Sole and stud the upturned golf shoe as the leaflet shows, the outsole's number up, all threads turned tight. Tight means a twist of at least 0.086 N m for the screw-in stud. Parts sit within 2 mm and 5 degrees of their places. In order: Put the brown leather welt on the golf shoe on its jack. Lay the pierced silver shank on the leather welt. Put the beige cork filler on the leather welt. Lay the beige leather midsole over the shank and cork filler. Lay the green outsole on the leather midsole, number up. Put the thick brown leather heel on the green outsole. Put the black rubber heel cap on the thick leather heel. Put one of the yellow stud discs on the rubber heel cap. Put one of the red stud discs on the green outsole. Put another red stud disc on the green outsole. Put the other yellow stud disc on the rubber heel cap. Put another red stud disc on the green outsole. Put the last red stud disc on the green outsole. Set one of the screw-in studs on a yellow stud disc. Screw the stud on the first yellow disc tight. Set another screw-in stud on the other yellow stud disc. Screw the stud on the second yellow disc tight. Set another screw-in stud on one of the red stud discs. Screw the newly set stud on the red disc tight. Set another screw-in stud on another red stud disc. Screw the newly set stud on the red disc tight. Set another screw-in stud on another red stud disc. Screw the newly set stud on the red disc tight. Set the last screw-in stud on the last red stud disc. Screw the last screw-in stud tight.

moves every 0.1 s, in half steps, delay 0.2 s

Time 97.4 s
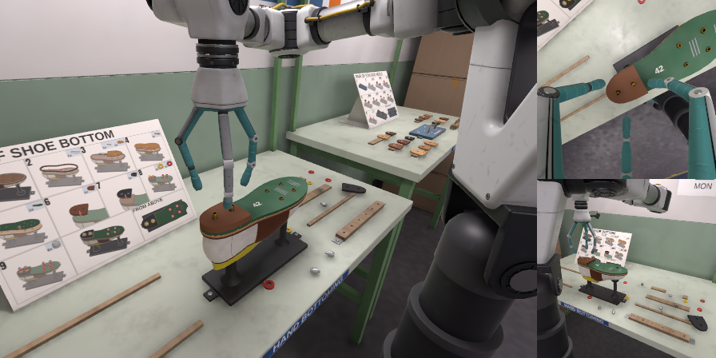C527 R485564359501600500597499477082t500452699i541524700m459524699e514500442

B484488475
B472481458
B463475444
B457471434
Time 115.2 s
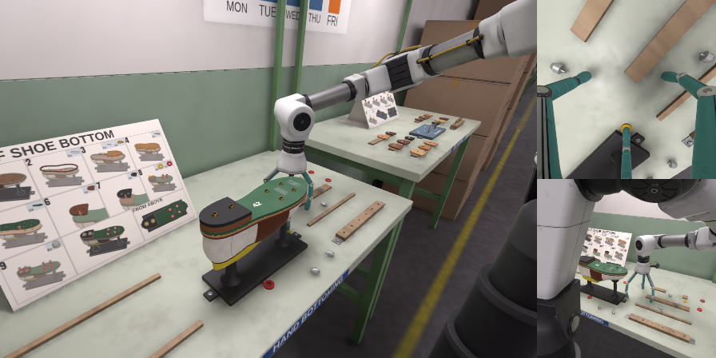C527 R521621428500600501585501447128t500429700i560535700m439535700e598520463

Rt500497499i502501499m497501499
Rt500498499i501501499m499501499
Rt500498499i502501499m498501499
R499498497i498499500m502499500
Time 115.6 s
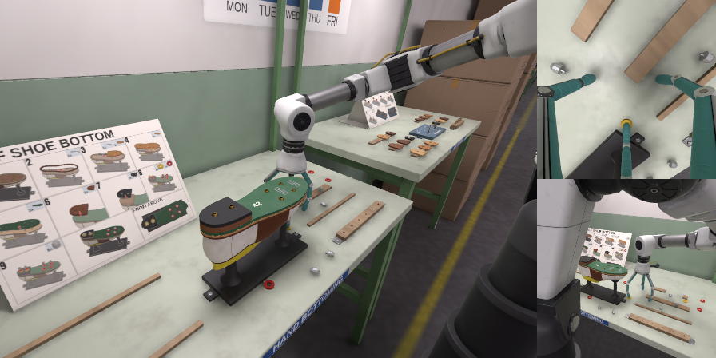C527 R521621428500600501585501447120t500431700i556532700m443533700e598520463

Rt500506500i492495500m509495500
Rt500511500i486492500m515491500
Rt500501500i500500499m500499500
Rt500501500i503502500m497502500
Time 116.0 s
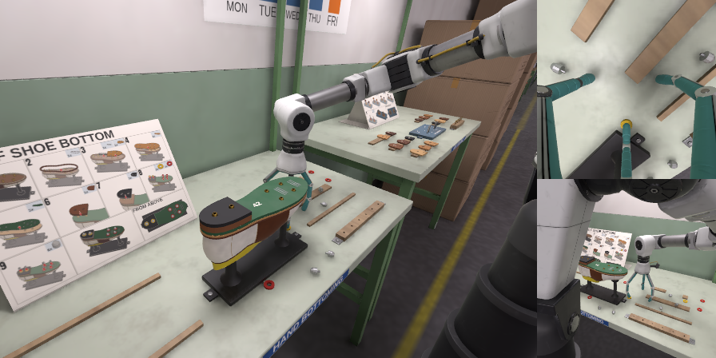C527 R521621428500600501585501447110t500435699i551530700m448530699e598520463

Ri507504500m492505500
Rm495503500
Ri499500500m498501500
Rt500502500i498499500m502499500
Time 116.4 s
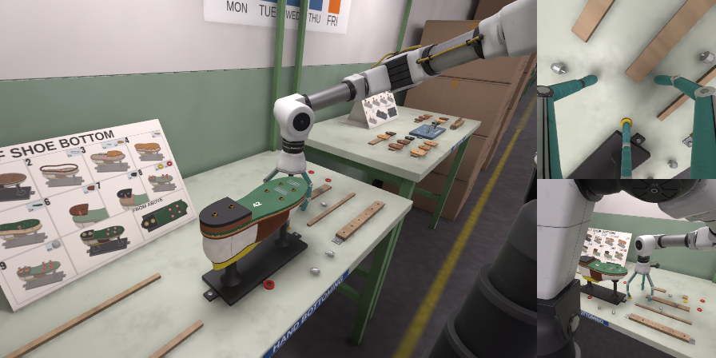C527 R521621428500600501585501447109t500438699i552530700m447530699e598520463

Rt500507500i492495500m510495500
Rt500511500i487492500m515491500
Rt500513499i484491499m517490499
Rt500499500i503502500m497501500
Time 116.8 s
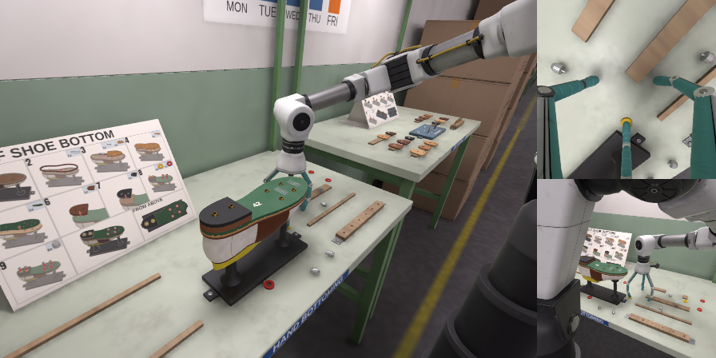C527 R521621428500600501585501447094t500445699i545526699m454527699e598520463

hold
R501498498
Rm496503500
hold
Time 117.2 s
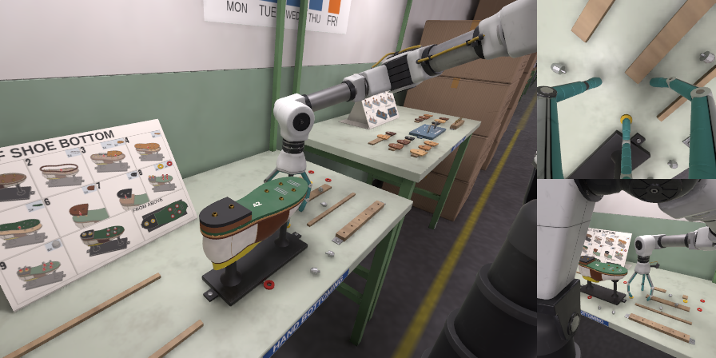C527 R521621428500600501585501447095t500445699i546527700m454526699e598520463

Rt500501500i499500500m500501500
Rt500502500i497498500m503498500
Rt500507500i491495500m509495500
Rt500511499i486492499m514492499
Rt500512499i486492499m515491499
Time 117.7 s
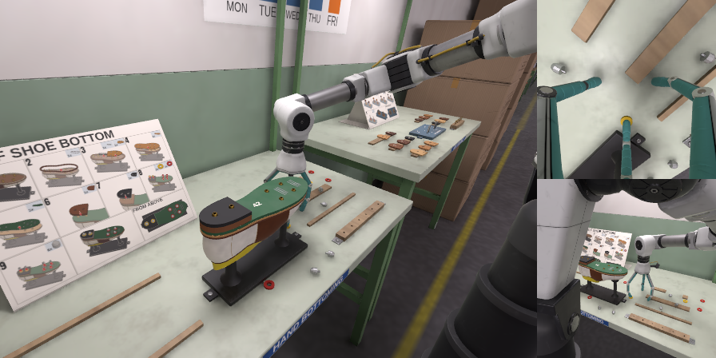C527 R521621428500600501585501447091t500447699i544526699m455526699e598520463

Rt500499500i504502500m497502500
R500496500
Rm491505501
Rm496502500
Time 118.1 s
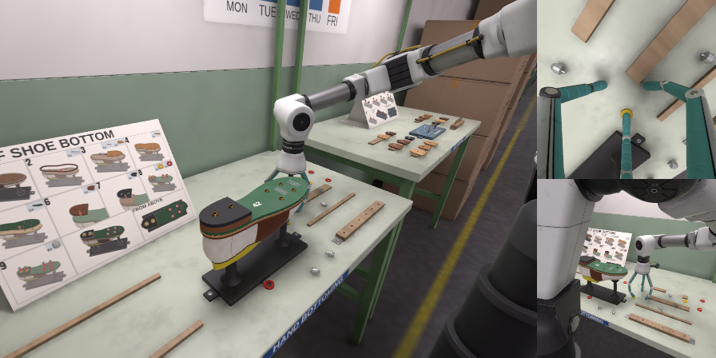C527 R521621428500600501585501447075t500454699i537522699m463521699e598520463

R501498498
Rt500501500i499500500m501500500
Rt500502500i497498500m503498500
Rt500507500i491495500m509495500
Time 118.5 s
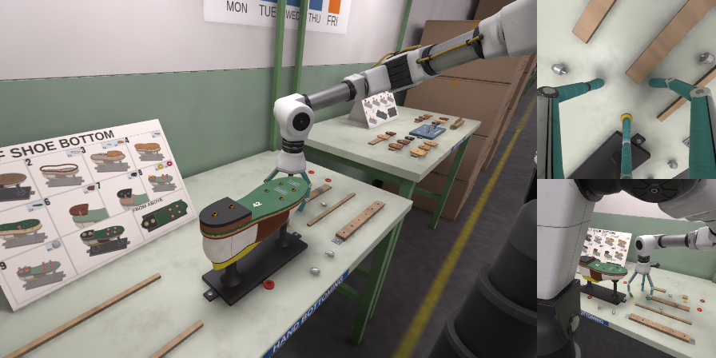C527 R521621429500600501585501447087t500451699i543525699m457525699e598520463

Rt500502500i498499500m502499500
Rt500506499i493496499m507496499
Rt500501500i501500500m499500500
Rt500500501m500499500
